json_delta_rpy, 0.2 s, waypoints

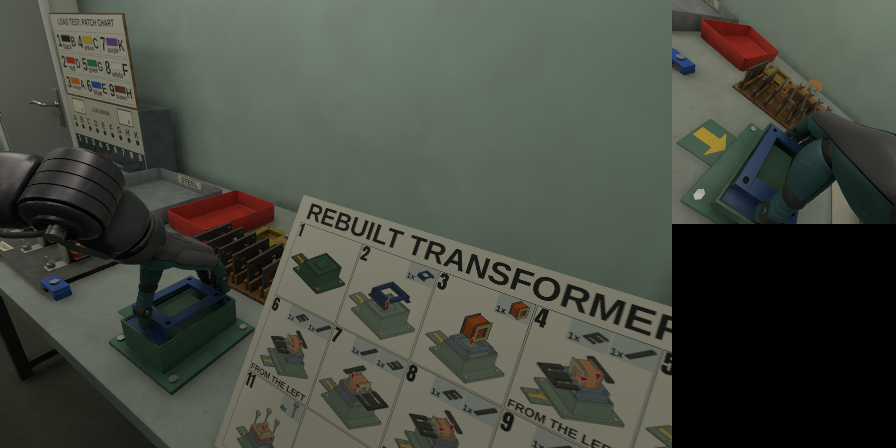R 456 -390 71, -1 5 -100, 100 2 -1, 92, tips 14 -9 122, 21 99 121, 4 97 123, -13 97 120, -28 93 102. Base. Camera 217 -779 402, 79 45 -42, 53 -84 8

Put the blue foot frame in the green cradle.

{"arm": {"position": {"x": -0.3, "y": -0.4, "z": -1.4}, "rotation": {"roll": 0.0, "pitch": -0.2, "yaw": -0.1}, "grip": 0.72, "thumb": {"thumb_x": 0.0, "thumb_y": 12.1, "thumb_z": 2.0}, "index": {"index_x": 0.0, "index_y": -3.9, "index_z": 1.0}, "middle": {"middle_x": 0.0, "middle_y": -4.9, "middle_z": 0.0}, "ring": {"ring_x": 0.2, "ring_y": -2.7, "ring_z": 0.7}, "little": {"little_x": 0.1, "little_y": 0.1, "little_z": 0.0}}, "base": {"forward": 0.0, "left": 0.1, "turn_left": 0.0}}
